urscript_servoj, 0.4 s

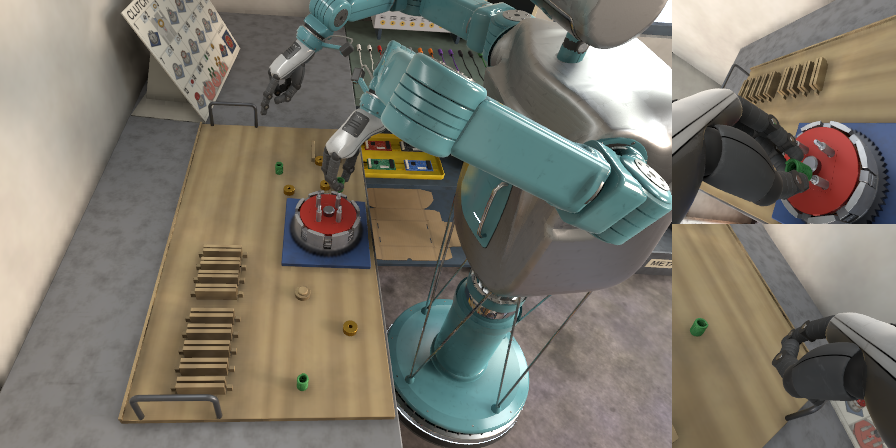R joints 95 65 -83 110 76 -58 23, 537 -270 969, 0 1 -100, 90 43 0, 0, tips 33 78 95, 29 110 122, 5 40 64. L joints 124 2 -106 108 89 -100 146, 428 20 991, 0 0 -100, -70 -71 0, 9, tips 16 -34 125, 25 -58 126, 6 -58 125. Torso joints 262. Base. Camera 508 676 1552, -8 -69 -72, -100 4 8
servoj([1.6505, 1.1420, -1.4512, 1.9192, 1.3200, -1.0116, 0.3975]) # right
rq_move(255) # right
set_thumb([0.033, 0.078, 0.095]) # right
set_index([0.029, 0.110, 0.122]) # right
set_middle([0.005, 0.040, 0.064]) # right
servoj([2.1612, 0.0274, -1.8547, 1.8780, 1.5553, -1.7406, 2.5512]) # left
rq_move(231) # left
set_thumb([0.016, -0.034, 0.125]) # left
set_index([0.025, -0.058, 0.126]) # left
set_middle([0.006, -0.058, 0.125]) # left
set_torso([0.262])
set_base([0.000, 0.000, 0.0000])

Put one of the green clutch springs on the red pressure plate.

set_thumb([0.033, 0.079, 0.095]) # right
set_index([0.029, 0.109, 0.122]) # right
servoj([2.1497, 0.0461, -1.8563, 1.8949, 1.5416, -1.7217, 2.5612]) # left
rq_move(255) # left
set_thumb([0.017, -0.042, 0.123]) # left
set_index([0.023, -0.054, 0.125]) # left
set_middle([0.007, -0.055, 0.125]) # left
set_base([0.000, 0.000, -0.0001])
